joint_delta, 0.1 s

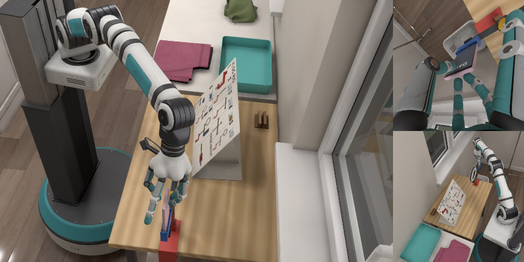R joints 44 52 46 -13 72 -48, 562 -567 1139, -2 -28 -96, 99 11 -6, 22, tips 0 -22 146, 105 -34 136, 11 14 146, -11 14 146, -99 -32 140. Torso joints 744. Base. Camera 740 -1163 2045, -12 68 -72, 97 23 4

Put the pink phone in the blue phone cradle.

R499495457503547489512t500497500i507498494m504505500r496505500l490497492 B500500500
